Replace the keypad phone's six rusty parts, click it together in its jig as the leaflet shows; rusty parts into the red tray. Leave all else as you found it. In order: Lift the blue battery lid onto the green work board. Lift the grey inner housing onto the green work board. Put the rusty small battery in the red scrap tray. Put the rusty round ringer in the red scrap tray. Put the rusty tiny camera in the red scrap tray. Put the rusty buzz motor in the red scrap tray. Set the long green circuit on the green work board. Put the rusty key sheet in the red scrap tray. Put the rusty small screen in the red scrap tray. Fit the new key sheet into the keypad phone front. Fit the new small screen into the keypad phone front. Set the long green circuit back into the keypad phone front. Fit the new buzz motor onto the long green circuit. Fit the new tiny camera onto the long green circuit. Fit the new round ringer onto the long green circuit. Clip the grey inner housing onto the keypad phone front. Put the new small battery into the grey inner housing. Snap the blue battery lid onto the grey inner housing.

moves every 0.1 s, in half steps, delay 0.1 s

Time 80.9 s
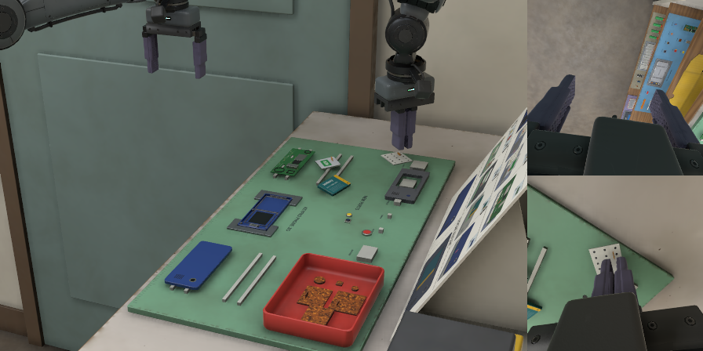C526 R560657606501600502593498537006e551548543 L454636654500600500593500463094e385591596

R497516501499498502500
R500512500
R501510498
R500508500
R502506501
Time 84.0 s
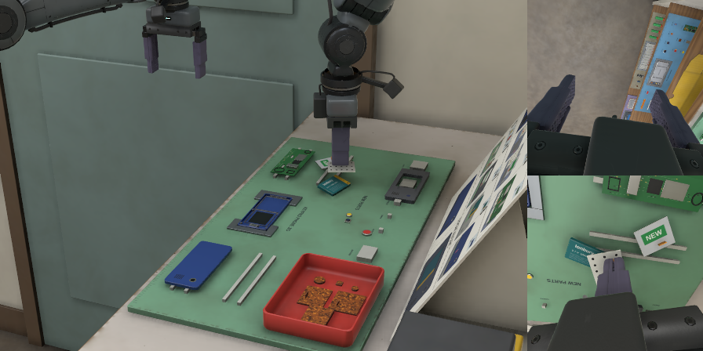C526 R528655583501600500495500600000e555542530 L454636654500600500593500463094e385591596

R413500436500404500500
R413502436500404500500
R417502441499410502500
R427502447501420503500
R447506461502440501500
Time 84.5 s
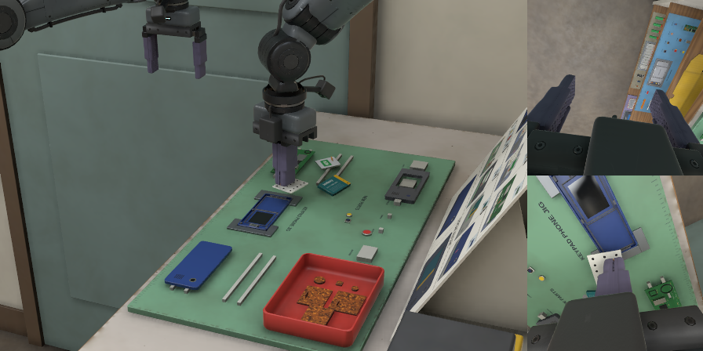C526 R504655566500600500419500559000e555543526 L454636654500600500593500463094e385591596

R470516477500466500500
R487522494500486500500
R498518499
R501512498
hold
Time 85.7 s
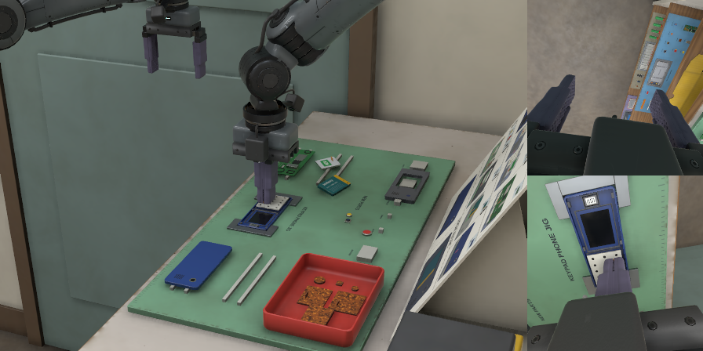C526 R498660561500600500408500538000e553547526 L454636654500600500593500463094e385591596

R500504500
R500504500
R500504500
hold
hold
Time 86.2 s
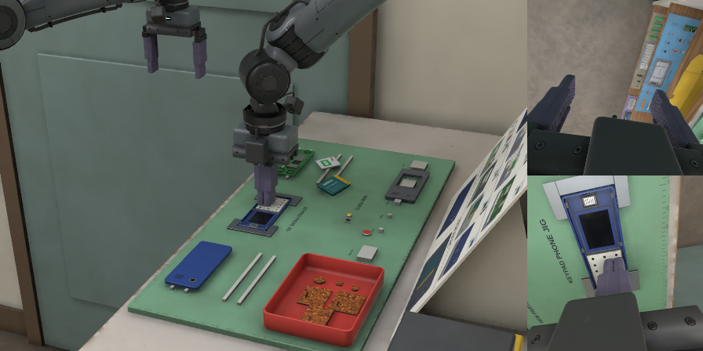C526 R498661562500600500408500539000e552548526 L454636654500600500593500463094e385591596

R500500500500500500507
hold
hold
R500496500
R500490500
R500488500e505490506
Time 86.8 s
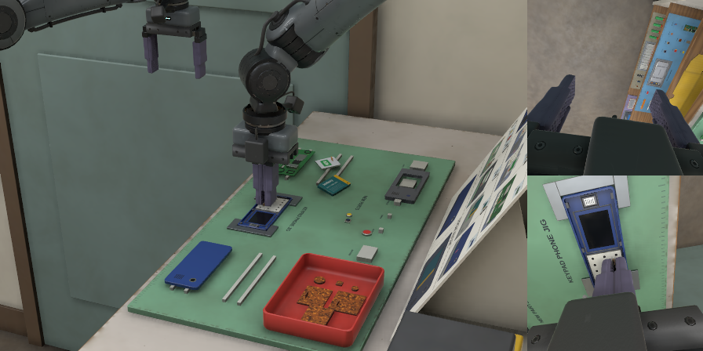C526 R498661561500600500408500538004e552548526 L454636654500600500593500463094e385591596

R500488500e505490506
R499490502e503496499
hold
hold
hold
R505492503500498500504
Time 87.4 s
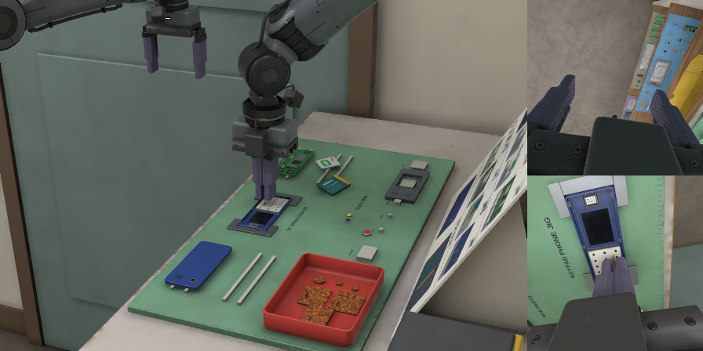C526 R498658562500600500408500539004e553546527 L454636654500600500593500463094e385591596

R509484511500494500500
R525482531498484499500
R540488554499474497500
R559494577498464496500
R568498588496458495500
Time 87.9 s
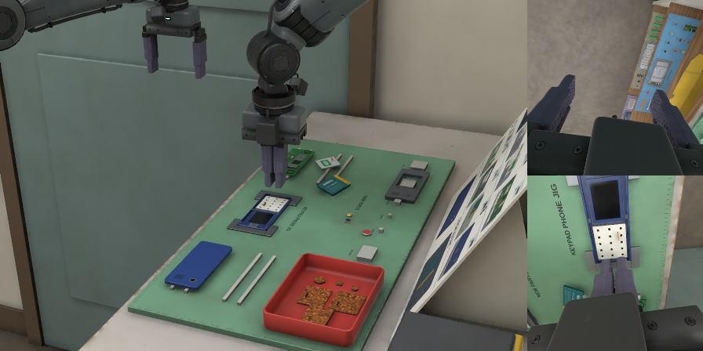C526 R503655568501600500404501527007e554544529 L454636654500600500593500463094e385591596

R571498595496456492500
R571500590495456494500
R564500583495462494500
R554498569495468494500e493494553
R534500545497478493500
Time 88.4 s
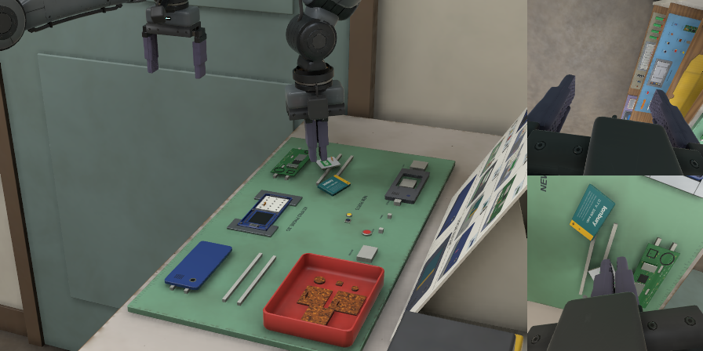C526 R521655590506600497401506491007e553544544 L454636654500600500593500463094e385591596

R519500522497488493500
R508506503497496493500
R503508502497500493500
R501508498
R500506500
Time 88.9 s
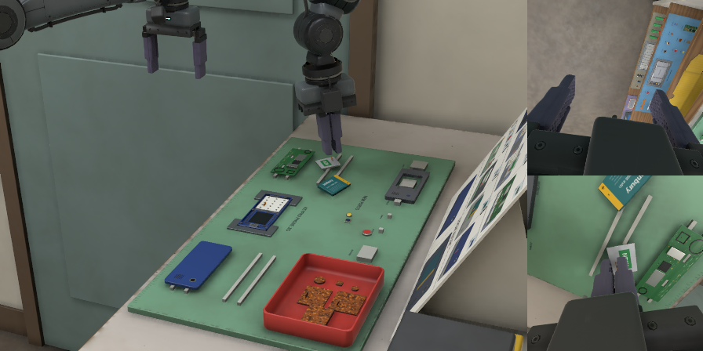C526 R528656599513599495403511476007e551545551 L454636653500600500593500463094e385591596

hold
R500502500
hold
hold
R500508500
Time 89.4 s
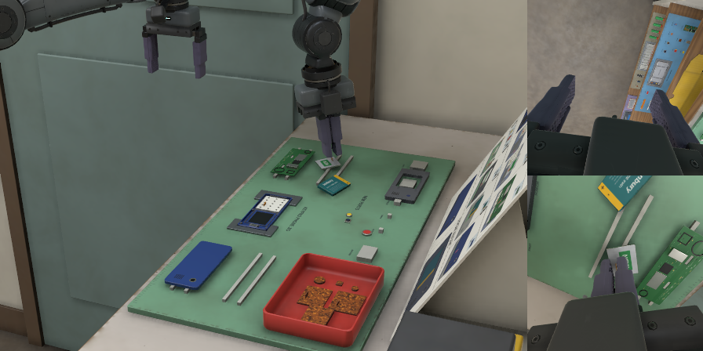C526 R528657599513599494404512476007e551545551 L454636654500600500593500463094e385591596

R500514500
R501512498
R503508499
R503506499
R500504500
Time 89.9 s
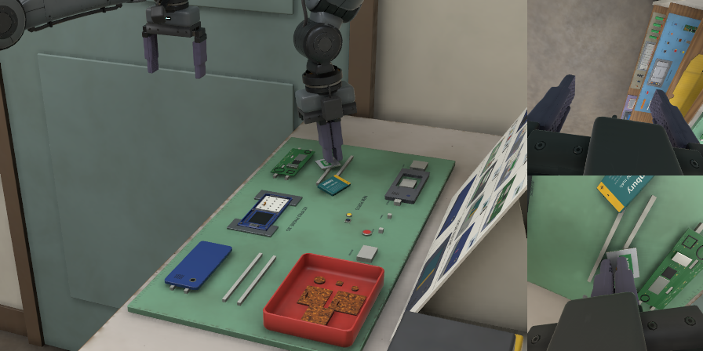C526 R528659599513599494404512476007e550546552 L454636654500600500593500463094e385591596

hold
hold
hold
R500500500500502500497
hold
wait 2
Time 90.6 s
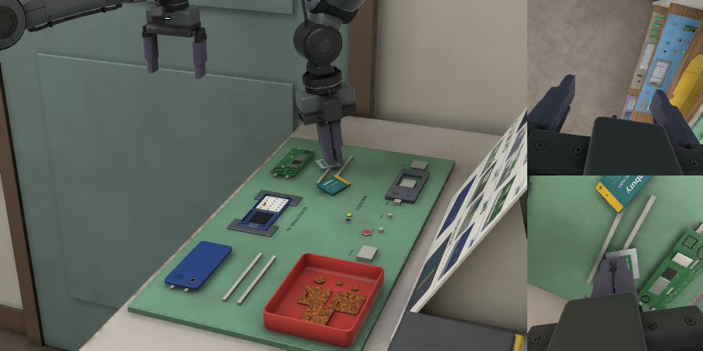C526 R528660599513599494403512477007e550547552 L454636654500600500593500463094e385591596

hold
hold
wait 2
R500498500
R500496500
R500490500
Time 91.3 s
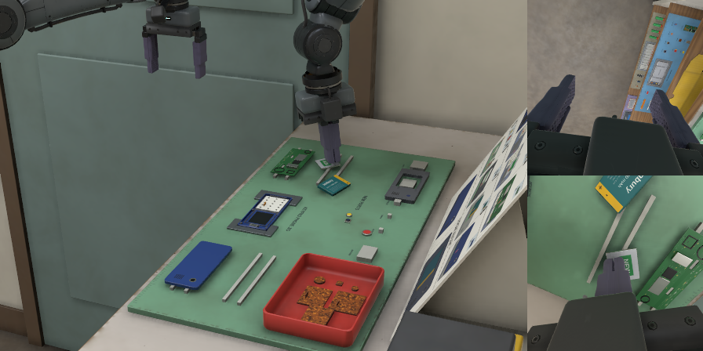C526 R528660599513599494403512477000e550547552 L454636654500600500593500463094e385591596

R500482500
R498480496501510498500
R491482489504526498500
R484488477507548497500
R478496465510572500500
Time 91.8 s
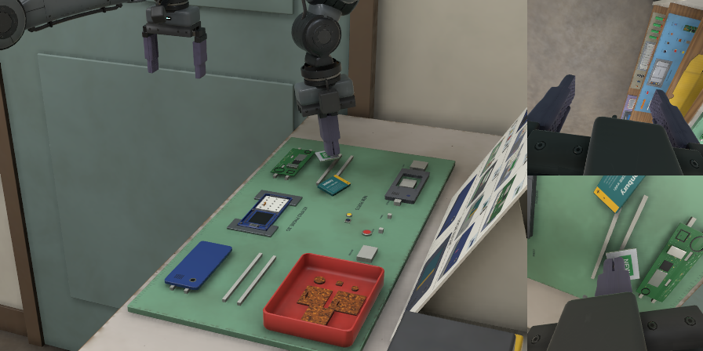C526 R527655598514599495402513487000e551545550 L454636654500600500593500463094e385591596

R471500461513586499500
R471500458513592499500
R470500460513594499500
R471502458510596500500
R469502457510596500500e502502472
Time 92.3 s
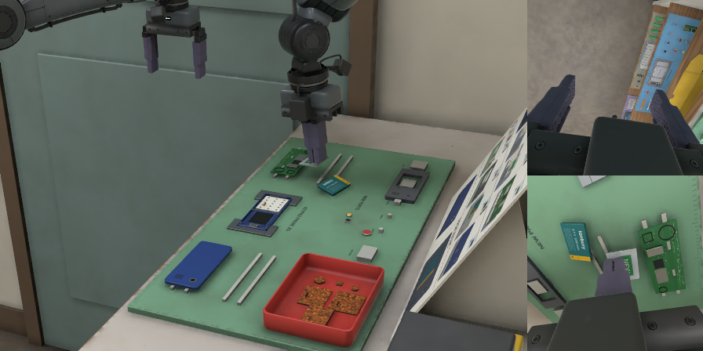C526 R520655587511599496423511562000e552547540 L454636654500600500593500463094e385591596

R471500458510596500500
R471500458510596500500
R469500457509596501500
R468500458509596501500
R471500458507596500500
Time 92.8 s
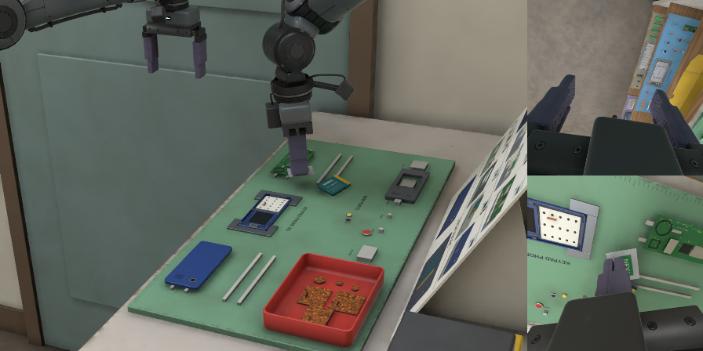C526 R511655575507600497503503600000e552548531 L454636654500600500593500463094e385591596

R471500458506596502500
R469500457506596502500
R471500458506596502500
R471502458506596502500e498496472
R470500460503596502500e500494476
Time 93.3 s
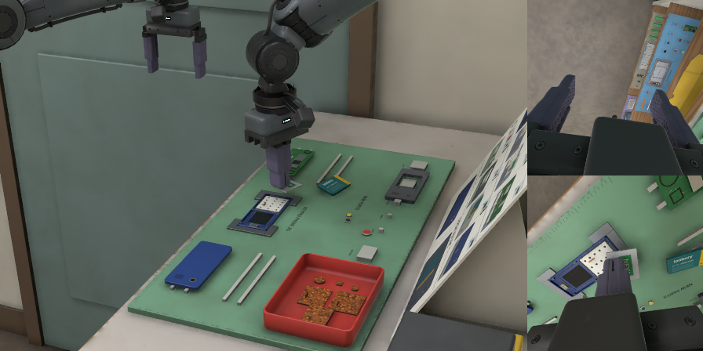C526 R503655564504600498582498558000e552549521 L454636654500600500593500463094e385591596

R470500460503596502500e498496472
R471500461503588502500e497496469
R473500465502578504500e499494473
R483506476502556504500
R492516487502530501500
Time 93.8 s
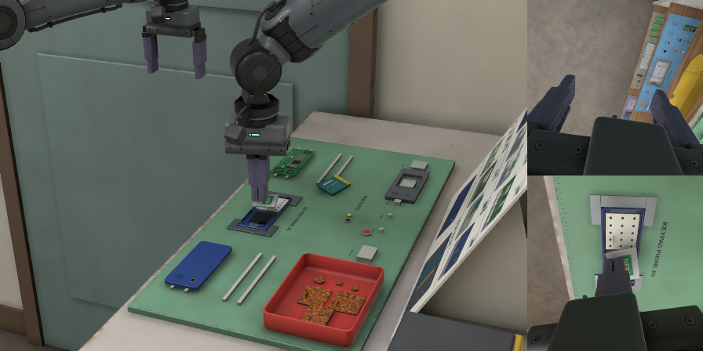C526 R495655553500600499597499475000e551548514 L454636653500600500593500463094e385591596

R497520493500512500500
R498516499
R500510500500500500500
hold
hold
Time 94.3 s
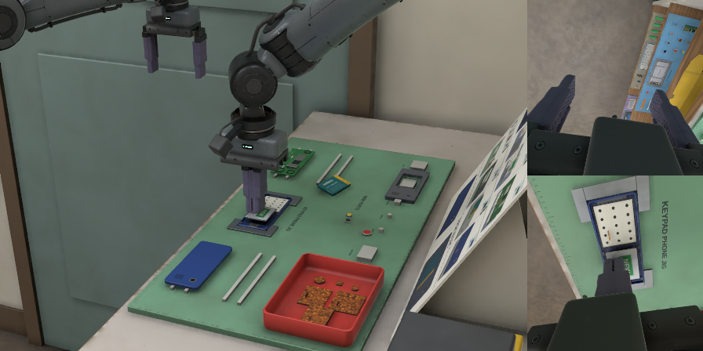C526 R494659551500600499592500462000e550549513 L454636654500600500593500463094e385591596

hold
R501502503
R501506503
R500506500
R501504498
R501504498
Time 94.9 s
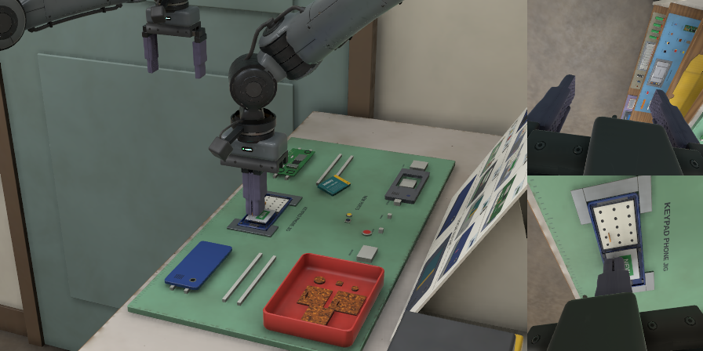C526 R494660551500600500592500462000e550550513 L454636654500600500593500463094e385591596

R500504500
hold
R500502500
hold
hold
R500500500500500500506
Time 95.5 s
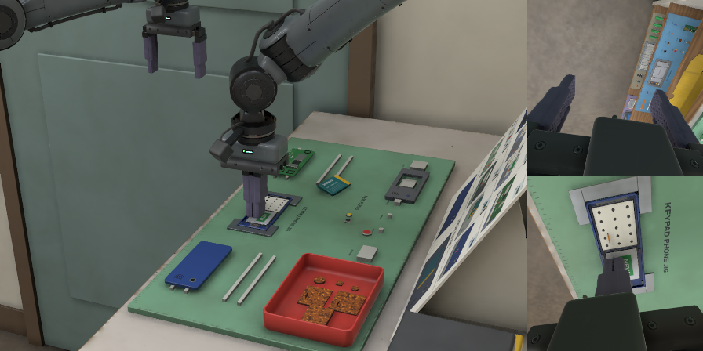C526 R494661551500600500592500462000e549550513 L454636654500600500593500463094e385591596

hold
hold
R500496500
R500490500
R500488500
R500488500
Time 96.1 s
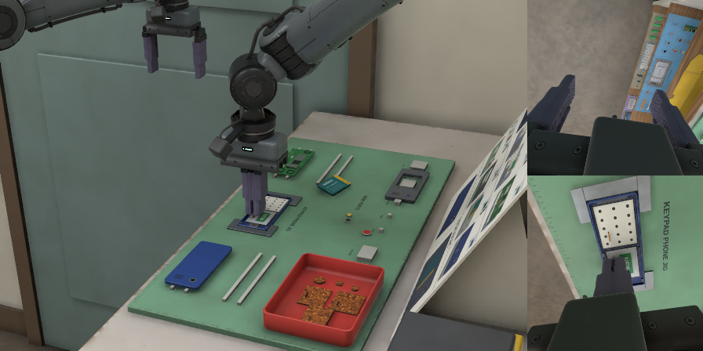C526 R494659551500600500592500462003e550549513 L454636654500600500593500463094e385591596

R500490500
hold
hold
hold
R499492504500498500514
R505486511500490500500
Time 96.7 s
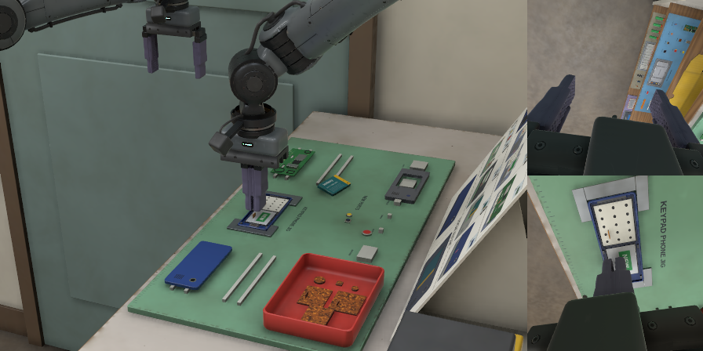C526 R494658551500600500592500462003e550548512 L454636654500600500593500463094e385591596

R511486530500470500500
R518490549500448500500
R525494570500428500500
R531498582500416500500
R530500586500412500500e500512560
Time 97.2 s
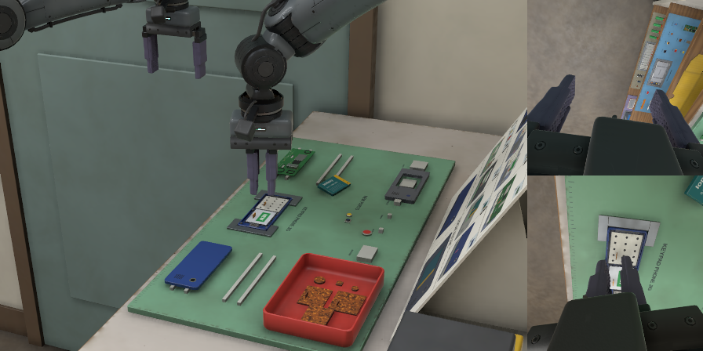C526 R498655561500600500600500499017e551550518 L454636654500600500593500463094e385591596

R530500586500410500500
R532500588500408500500
R533500583500412500500
R528500573500424500500
R521500558501438498500
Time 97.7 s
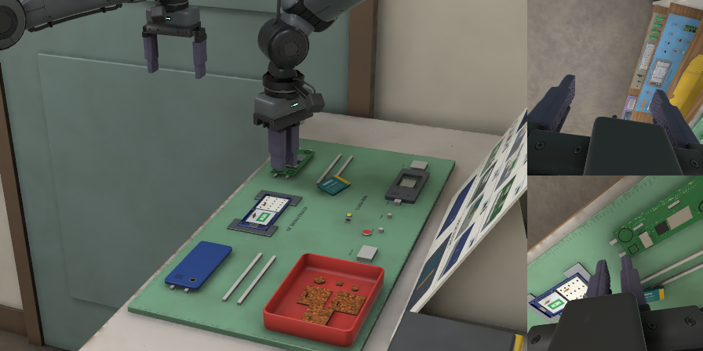C526 R507655585499600500566500575017e550552534 L454636654500600500593500463094e385591596

R512500535501460498500
R504500515500482500500
R502504504
R500510500
R500510500
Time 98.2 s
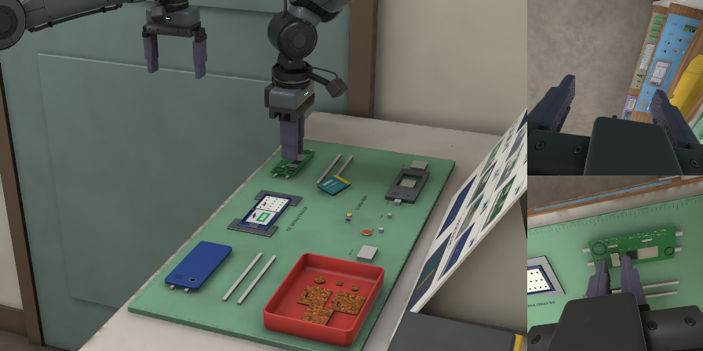C526 R510655594500600500538500592017e549553540 L454636654500600500593500463094e385591596

R500508500
hold
hold
hold
R500504500
R500510500
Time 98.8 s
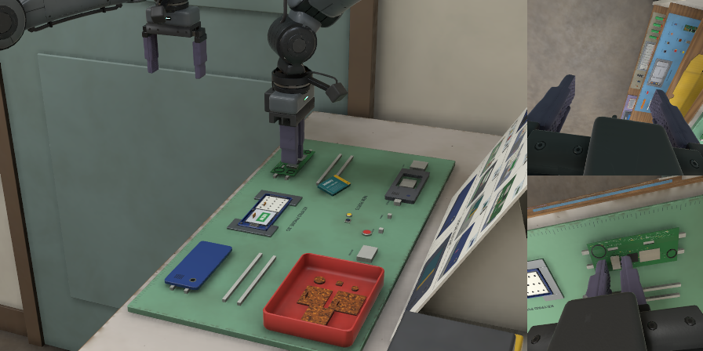C526 R510657594500600500539500592017e549554540 L454636654500600500593500463094e385591596

R500510500
R500508500
R500508500
R500510500
hold
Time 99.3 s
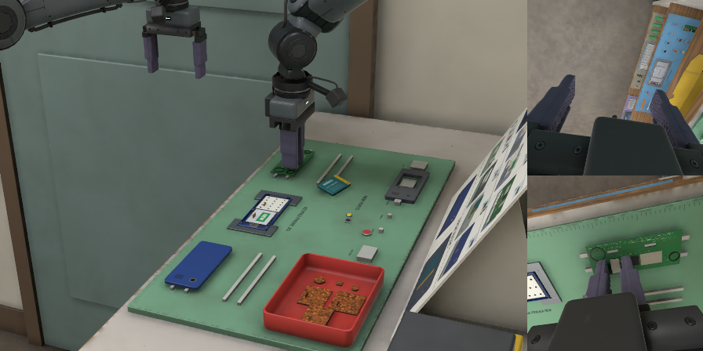C526 R510659594500600500539500592017e548555540 L454636654500600500593500463094e385591596

R500504500
hold
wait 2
R500500500500500500491
hold
hold
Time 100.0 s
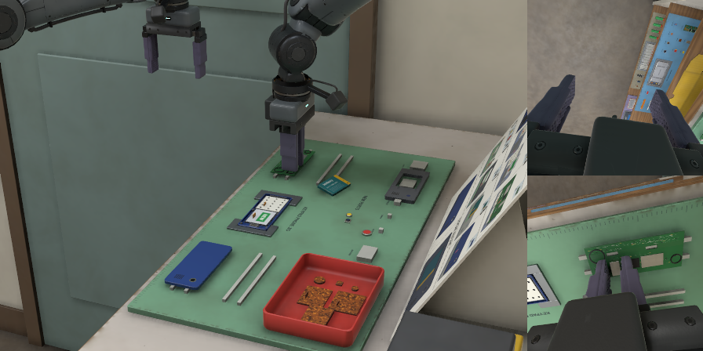C526 R510661594500600500539500592017e548555541 L454636654500600500593500463094e385591596

hold
hold
R500498500500500500497
hold
R500496500
R500490500
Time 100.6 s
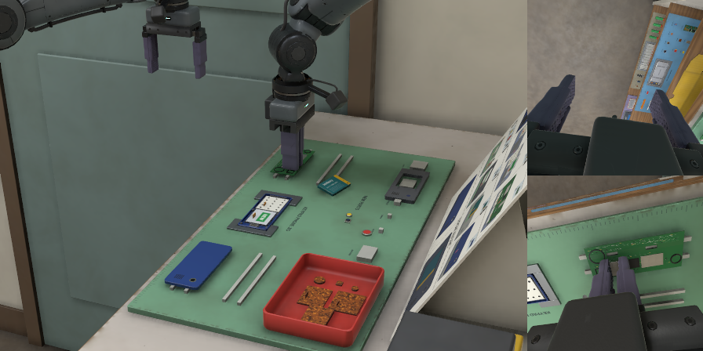C526 R510660594500600500539500592010e548555540 L454636654500600500593500463094e385591596

R500484500
R497480491
R494478474
R487484448
R480494420e515478454
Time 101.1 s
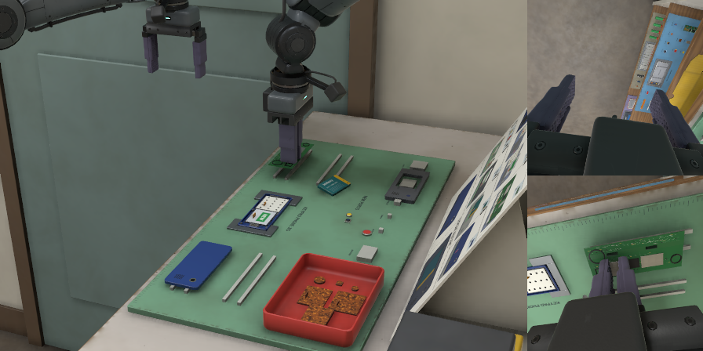C526 R509655590500600500539500592010e550553538 L454636654500600500593500463094e385591596

R474500400
R473500391
R471500390500498500500
R472500393
R475500405
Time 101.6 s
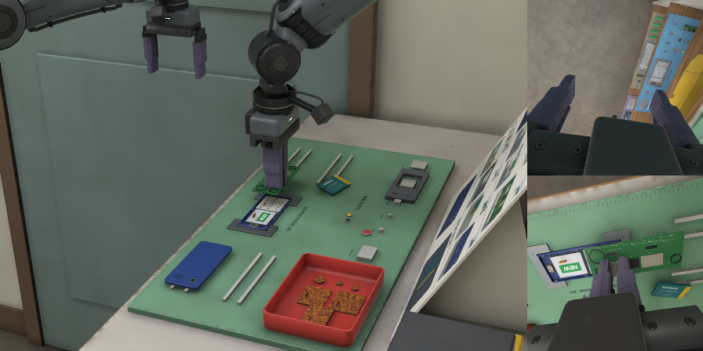C526 R501655562500600500538500592010e553546522 L454636654500600500593500463094e385591596

R481500426
R488504453
R493512478
R499514494
R500512500
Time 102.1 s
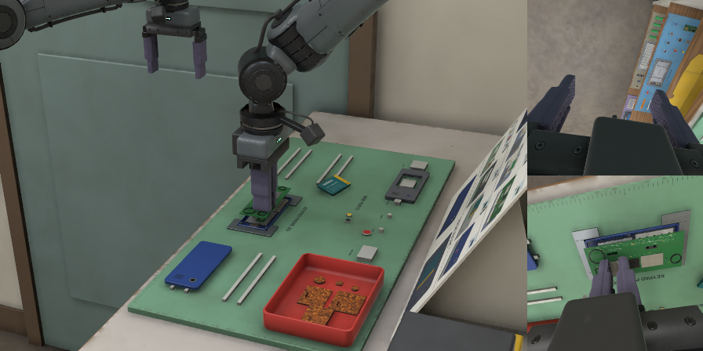C526 R497657548500600500538500592010e553542513 L454636654500600500593500463094e385591596

R500508500
hold
hold
hold
R499504502
R499508502
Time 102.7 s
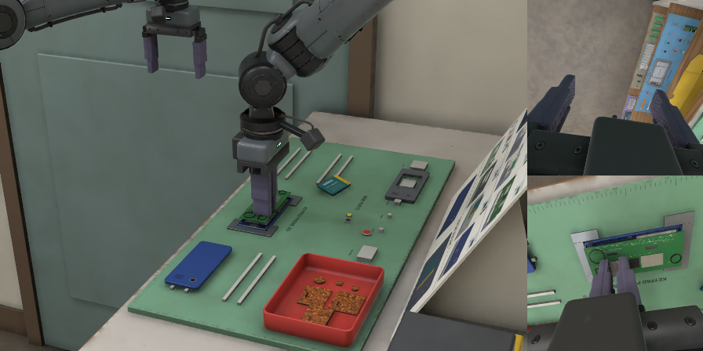C526 R497658548500600500538500592010e553543513 L454636654500600500593500463094e385591596

R500510500
R501510498
R500508500
hold
R500502500
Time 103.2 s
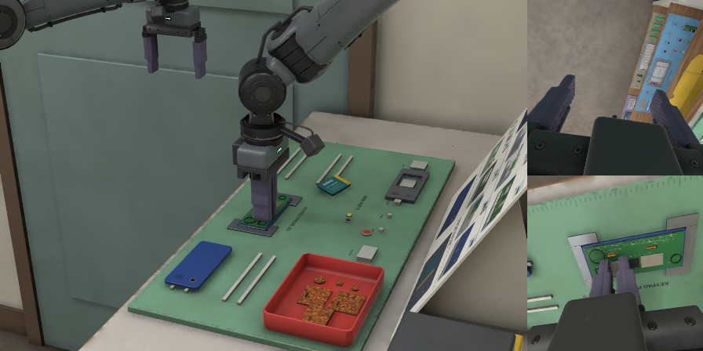C526 R497661548500600500538500592010e552545513 L454636654500600500593500463094e385591596

hold
hold
R500500500500500500507
hold
hold
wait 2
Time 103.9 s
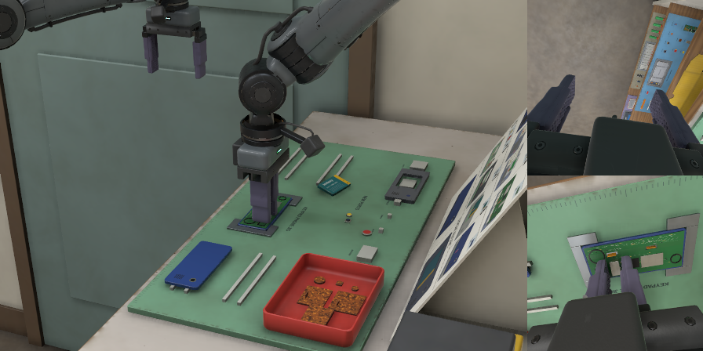C526 R497661548500600500538500592017e552545514 L454636654500600500593500463094e385591596

R500496500
R500492500
R500488500
R500488500
R500490500
hold
